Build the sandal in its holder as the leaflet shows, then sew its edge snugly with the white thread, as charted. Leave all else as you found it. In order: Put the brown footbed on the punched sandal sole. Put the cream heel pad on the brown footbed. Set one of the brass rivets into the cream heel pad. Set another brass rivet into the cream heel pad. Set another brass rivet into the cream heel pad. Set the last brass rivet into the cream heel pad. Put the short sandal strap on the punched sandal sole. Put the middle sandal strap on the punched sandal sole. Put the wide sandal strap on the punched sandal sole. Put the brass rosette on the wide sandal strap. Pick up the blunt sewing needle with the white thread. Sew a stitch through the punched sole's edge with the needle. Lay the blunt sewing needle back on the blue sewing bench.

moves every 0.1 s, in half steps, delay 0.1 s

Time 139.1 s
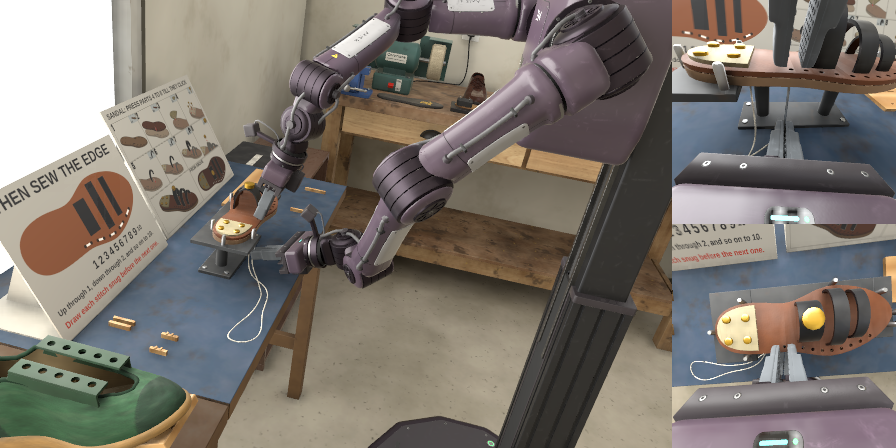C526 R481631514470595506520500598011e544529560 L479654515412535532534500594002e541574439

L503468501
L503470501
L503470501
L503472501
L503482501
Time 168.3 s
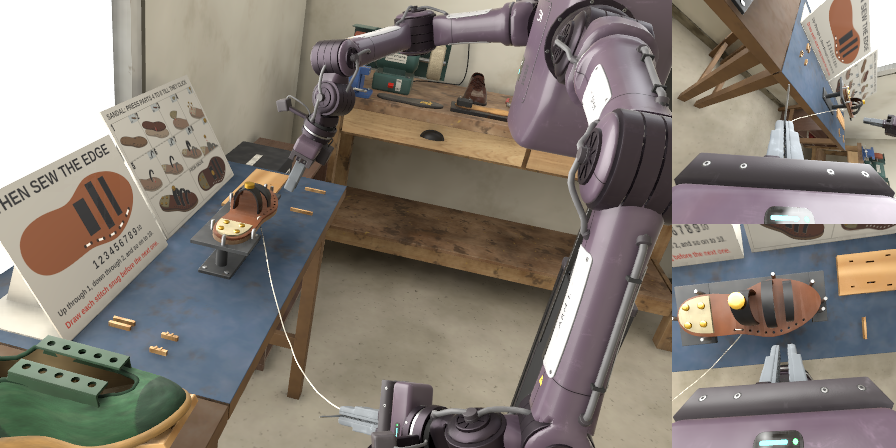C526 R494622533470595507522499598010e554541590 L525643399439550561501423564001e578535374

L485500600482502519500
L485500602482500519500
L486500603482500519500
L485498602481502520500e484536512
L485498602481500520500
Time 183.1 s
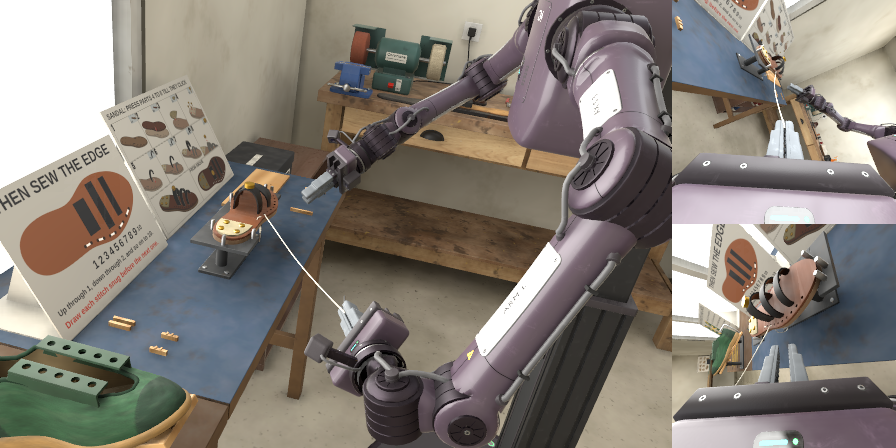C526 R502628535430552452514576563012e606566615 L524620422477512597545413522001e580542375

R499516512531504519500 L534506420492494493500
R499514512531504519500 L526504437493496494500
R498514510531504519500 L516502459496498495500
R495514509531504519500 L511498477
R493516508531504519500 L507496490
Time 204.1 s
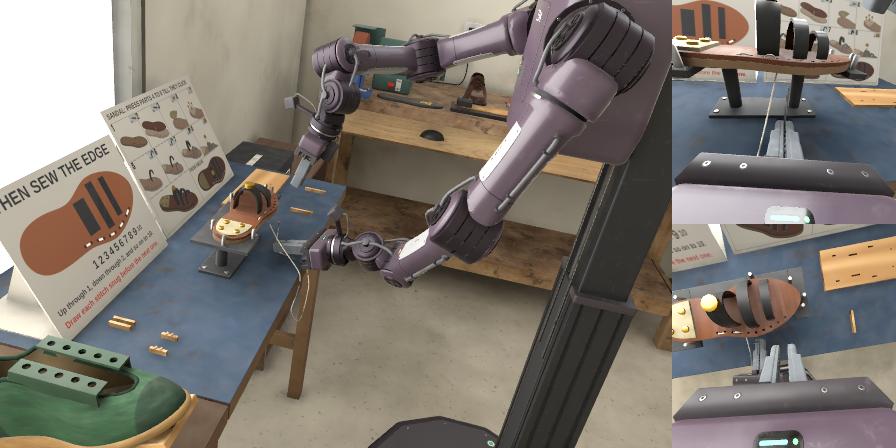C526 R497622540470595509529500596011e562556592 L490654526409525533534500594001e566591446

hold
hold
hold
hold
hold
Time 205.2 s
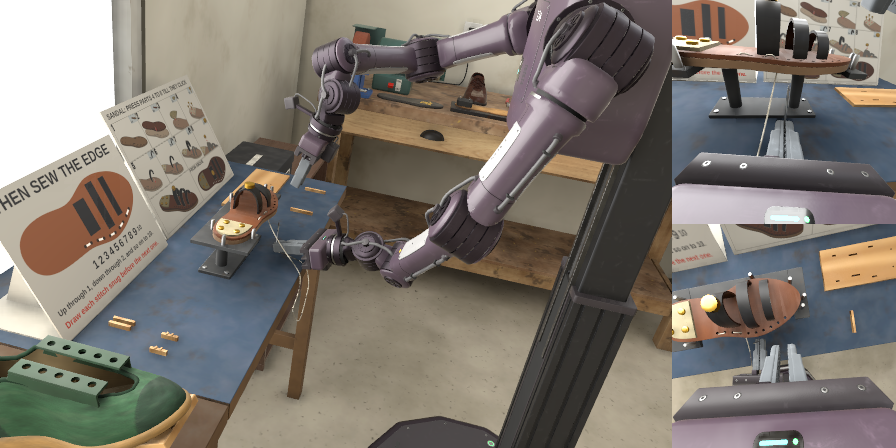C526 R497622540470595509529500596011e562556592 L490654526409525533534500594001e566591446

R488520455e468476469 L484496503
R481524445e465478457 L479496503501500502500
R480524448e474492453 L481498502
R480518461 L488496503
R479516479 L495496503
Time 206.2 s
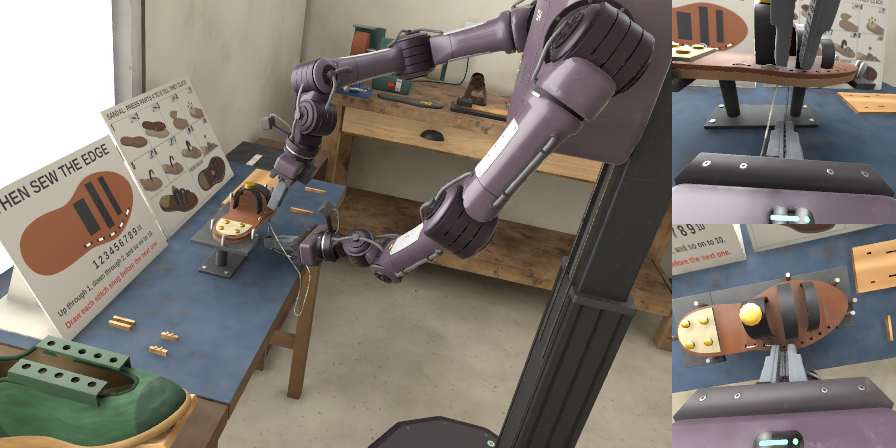C526 R486631527470595509529500596011e553552578 L484653527409525533534500594001e564590448

L503488501
hold
L502496499
hold
hold
L502486499e487494495
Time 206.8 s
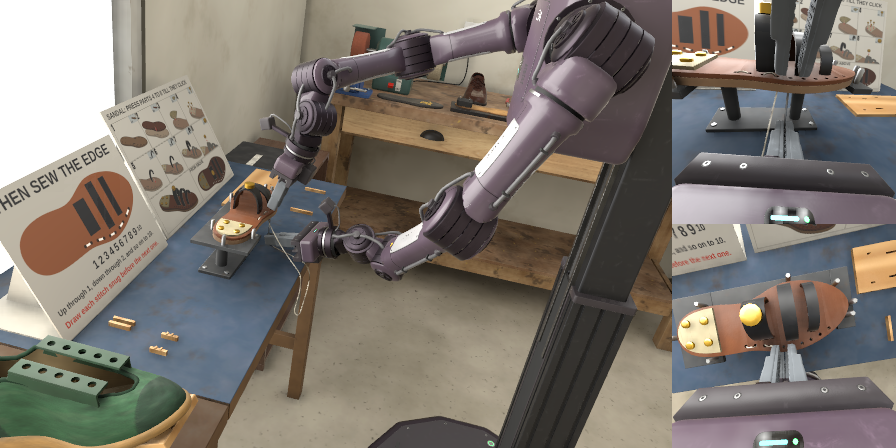C526 R486631527470595509529500596011e553552578 L485651527409525533534500594001e563589446

L502474499
L500468500
L503470501
L503468501
L502472499
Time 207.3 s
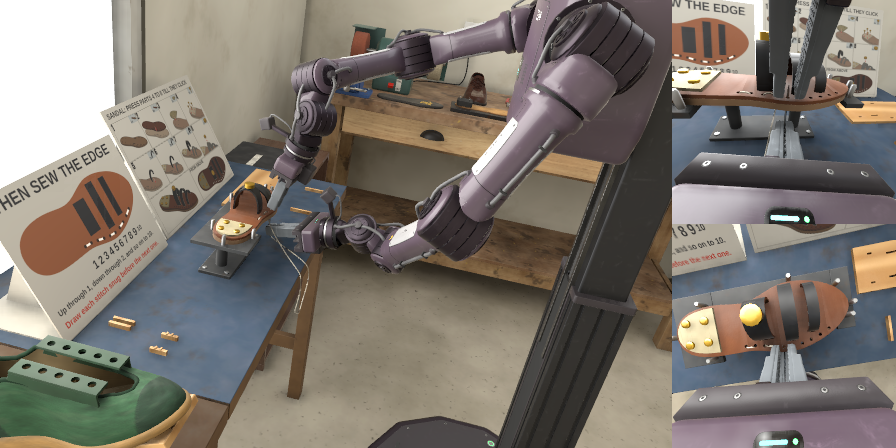C526 R486631527470595509529500596011e553552578 L485644528409525533534500594001e560588442

L502482499
hold
L502498499
R502498499500500500490
hold
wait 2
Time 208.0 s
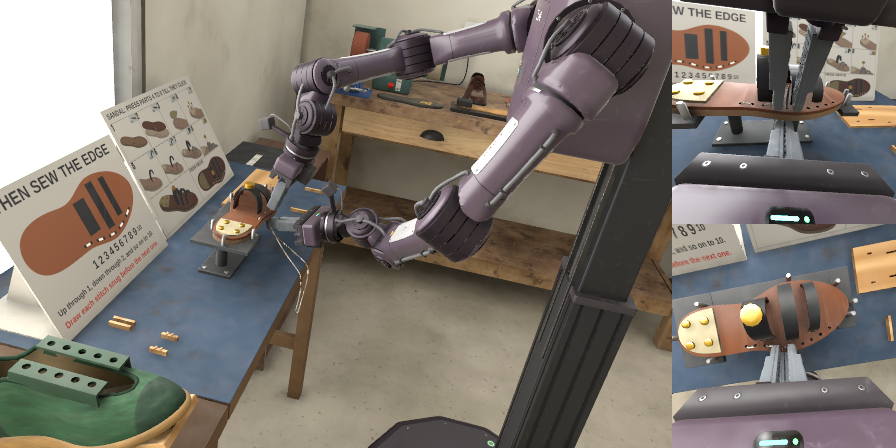C526 R486631527470595509529500596011e553552578 L485641527409525533534500594001e559587440

hold
R503498501
L502498499500500500511
hold
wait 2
R502494499 L506496499
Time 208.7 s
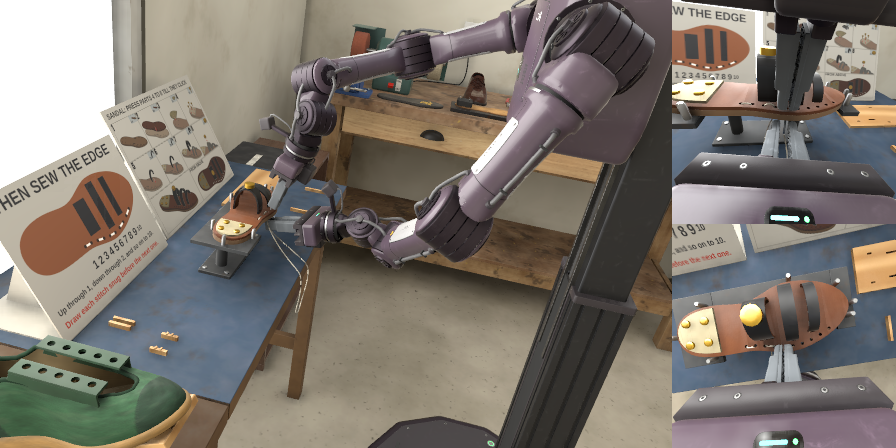C526 R486631527470595509529500596001e553552578 L485641527409525533534500594012e559587440

R504472498 L531490490
R504448498 L554484479500502500503
R503436501e484460503 L554478475505508497500
R504438498e481444507 L545478473513514494505
R506454499488504499500e493456523 L529478473517520494500
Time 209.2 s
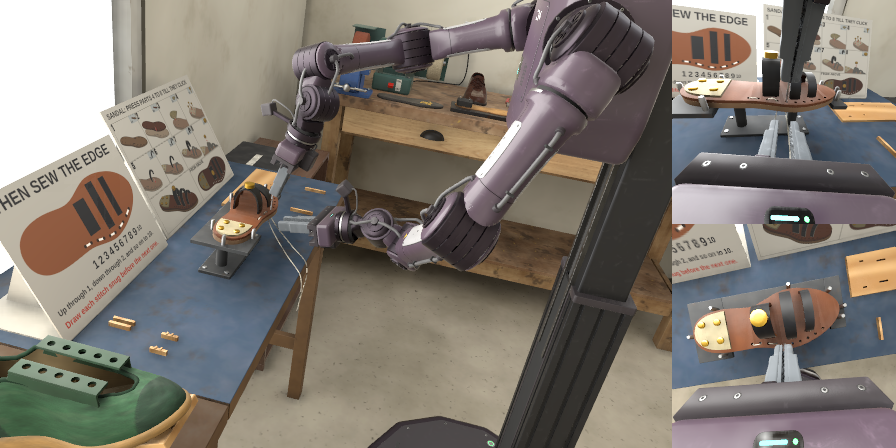C526 R486622527470595509529501596001e552547579 L493639524410525536536498593015e561587432

R510476502477506498500e510480540 L520476473521524493504
R512490503471508498500e523502549 L520476476522526490500
R514496502466508498500e531514552 L520476477522528490505
R514498502464508499500 L518474481520528491500
R513498500464508499500 L516472486520528491500
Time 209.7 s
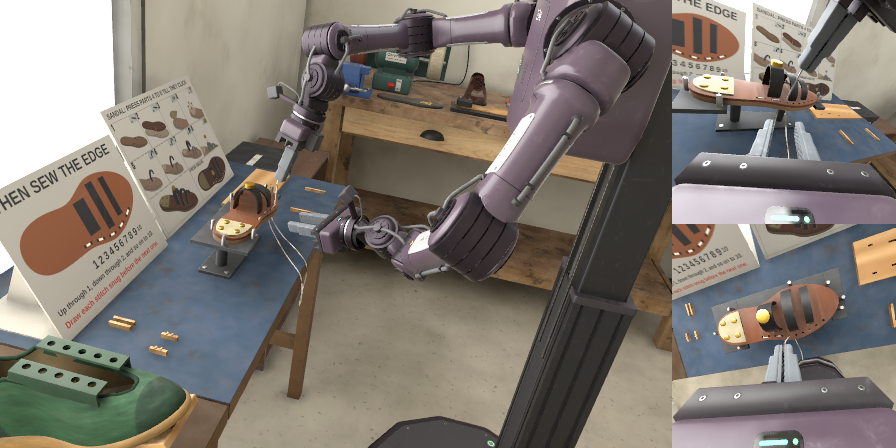C526 R488615527471595490535520592001e555543590 L500632516423524559555478581029e558577412

R513498500465510496500 L514476496522526490500
R514498502465510496500 L510482502522526490500
R512498503464508499500 L507484506522528490500
R512498503464508499500 L508486507522528490500
R512496503464510499500 L509484509522528490500
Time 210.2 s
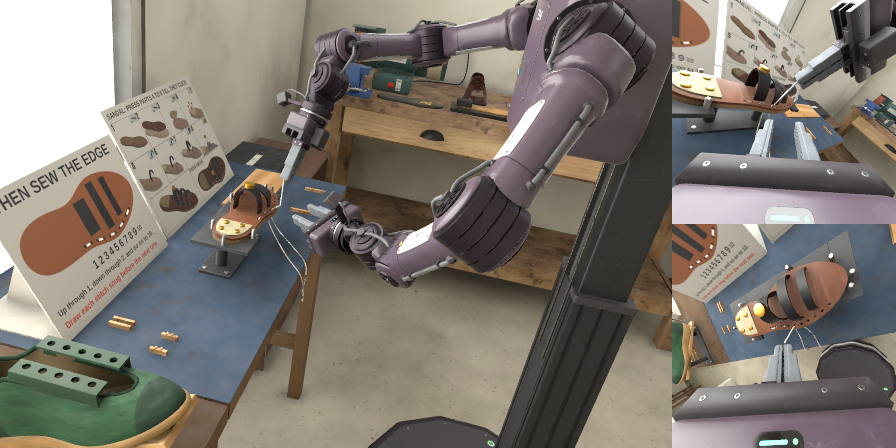C526 R492615527471588462543547577001e567549603 L503627515443516581569457558029e556568402

R512496503464510499500 L507482510522528490500
R514496502464508499500 L507482510522528490500
R512496501464508499500 L505482511522528490500
R512494503464508499500 L505482511522526490500
R512494503464508499500 L506482513522526490500
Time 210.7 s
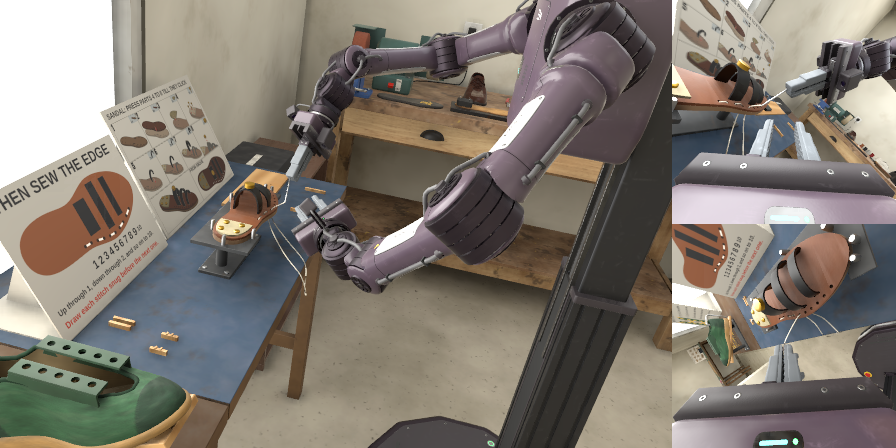C526 R494614528468571437549569553001e580556611 L504623518467502595576441527029e553567403

R512494503464510499500 L506482513522528490500
R511494504466510498500 L505480511522528490500
R511494506466508498500 L506480508522526490500
R513494505464508499500 L506482508520524491500
R511494506464510499500 L506490504513516494500
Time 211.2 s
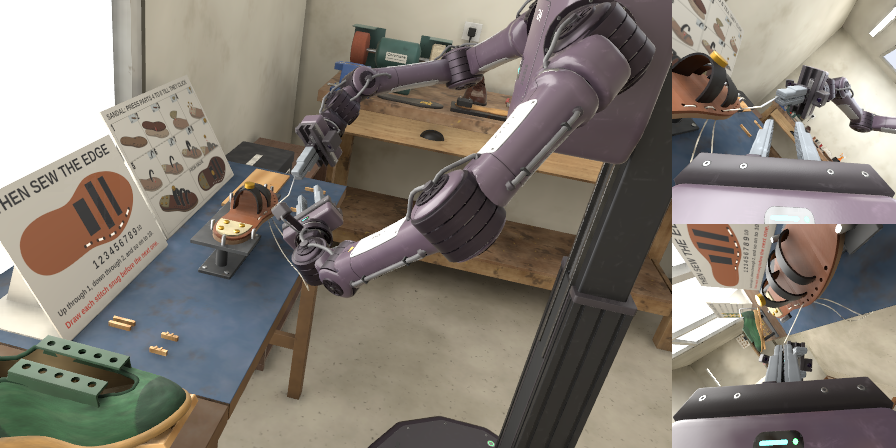C526 R497613529463548420554581523001e591561613 L505618521492484598572430494029e551571411

R511494506463510497500
R511492506463508497500
R511492504469508499500 L500496500
R508496503480506500500 L487490501
L474484506
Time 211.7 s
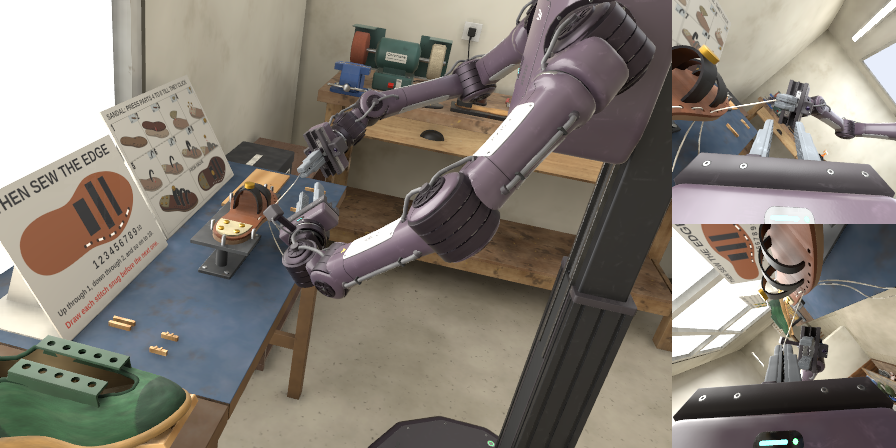C526 R500611531456520412556582491001e600567612 L505616522498478598569429486029e551573414

L468482506
L469482505
L484488503
hold
hold
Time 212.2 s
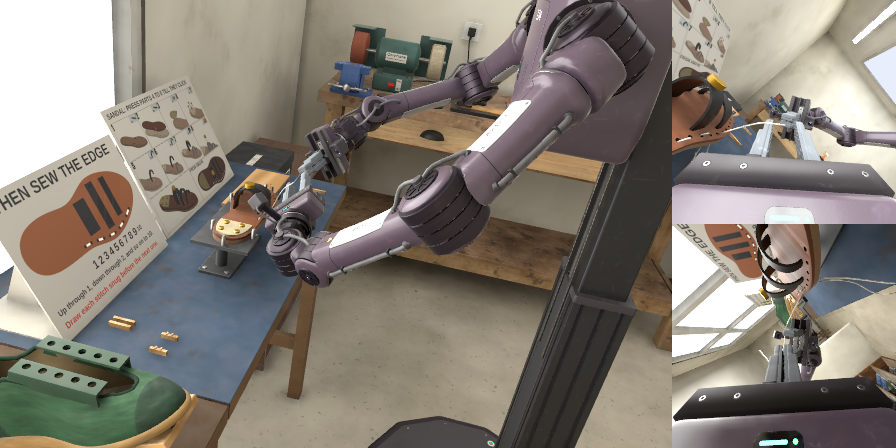C526 R500611531455517412556582488001e601568612 L498613523498478598569429486029e548572416

L501498497500500500486
hold
L502498499
hold
hold
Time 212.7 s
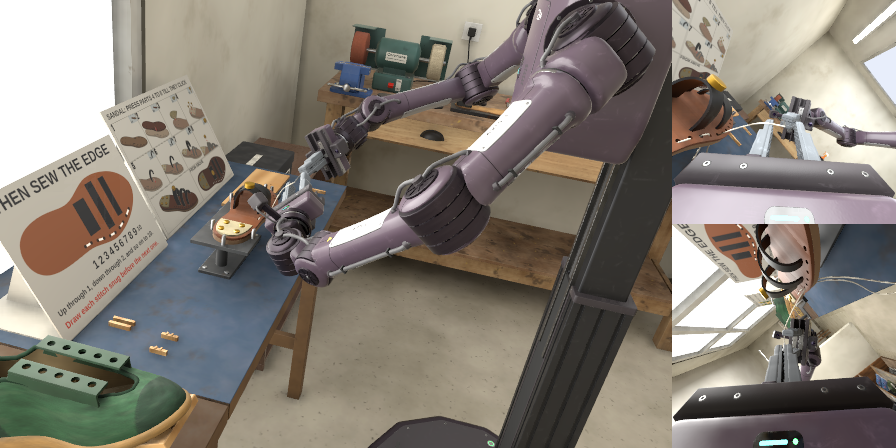C526 R500611531455517412556582488001e601568612 L498613523498478598569429485029e548572416

hold
L502498499501500502485
R502498499
hold
hold
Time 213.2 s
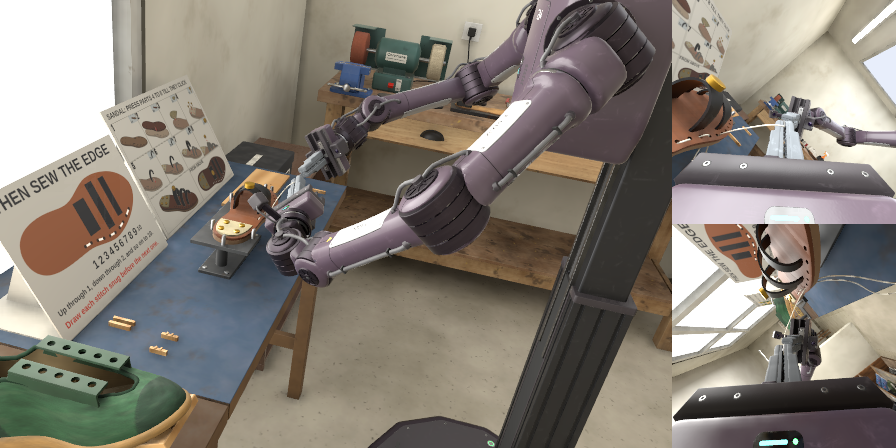C526 R500611531455517412556582488001e601568612 L498612523499478598569430485001e548572416

hold
hold
hold
hold
R503498497
hold
hold
R502498499500500500511
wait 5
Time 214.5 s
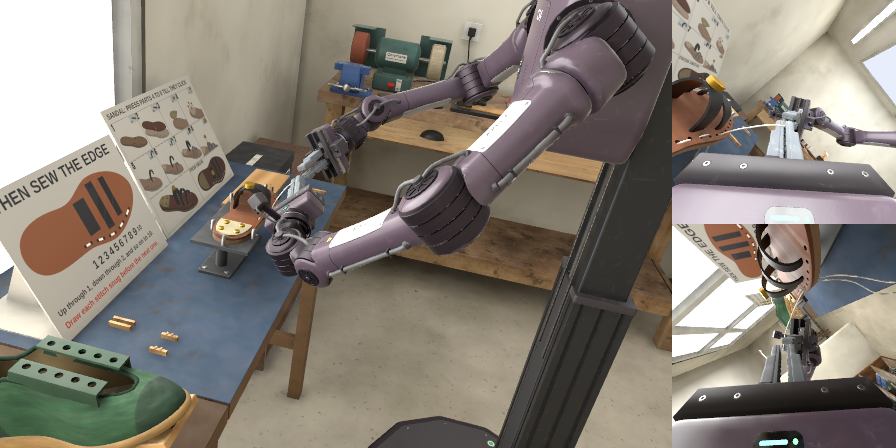C526 R500611531456517412556582488013e601568612 L498613523498478598569430485001e548572416

R506498499 L501498493
R520498504 L500498467
R534500511503500501500 L502500437499498498500
R535506513509500505500 L511502415496496495500
R525512511516502510500 L524506405492496493500
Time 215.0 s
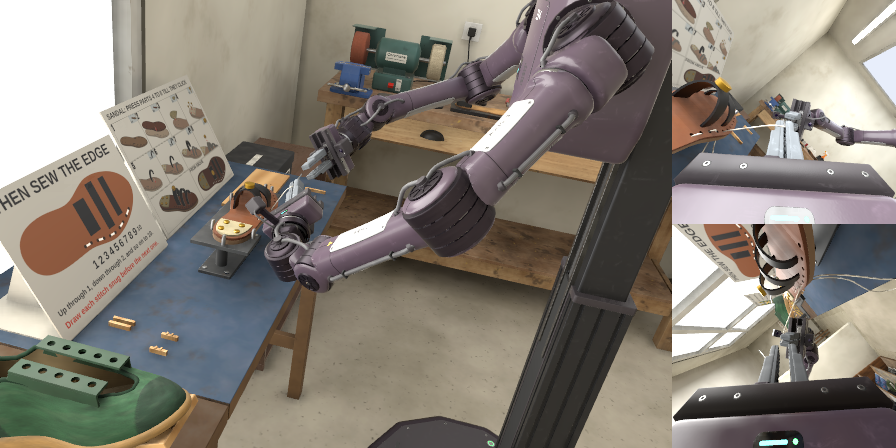C526 R503611532455518412556582489012e604567613 L498613516498478598569429486001e550571412

R512516508525502515500 L531508400490494492500
R503518507530502517500 L535510400489494490500
R501518511533504518500 L535510400490494487500
R502520508533504518500 L536510402490492487500
R501520511531502519500 L538510401489492490500
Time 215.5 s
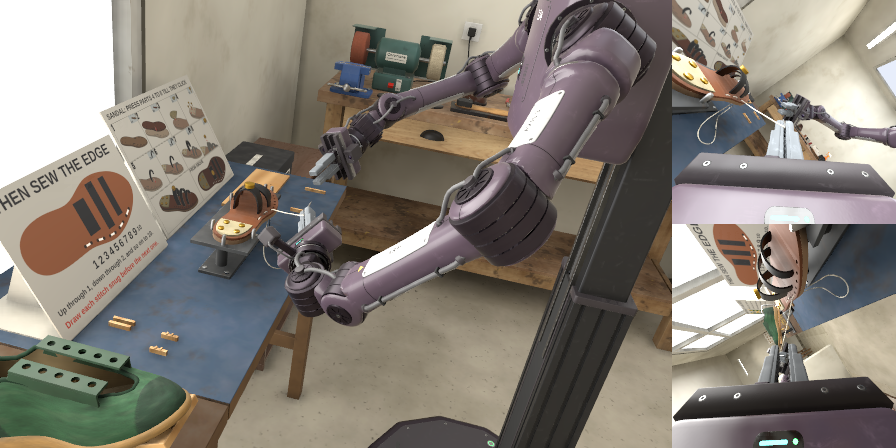C526 R506616535450532419544589508012e608564617 L505615489490489599562422497001e559560392

R499518512531502519500 L540510400489494490500
R500520509533504518500 L538510401488494488500
R500520509533504518500 L538510401488492488500
R501518511531504519500 L539510403489492490500
R500518513531504519500 L537510404489494490500
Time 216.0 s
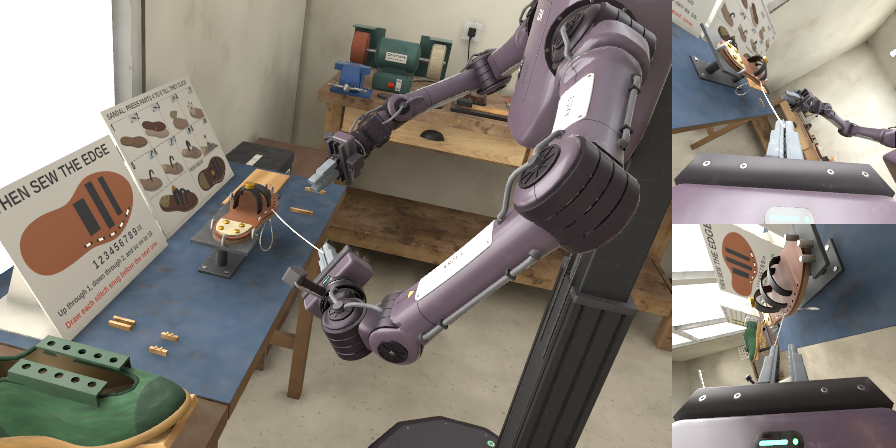C526 R506622537441545433529589535012e609562618 L515618461482502598553416512001e570546379

R500518513533502518500 L536510402490494487500
R499518512533502518500 L538510401490492487500
R498518510531504519500 L538510405489492490500
R501516511531504519500 L536508411490494492500
R501516513531504519500 L530506427492496493500
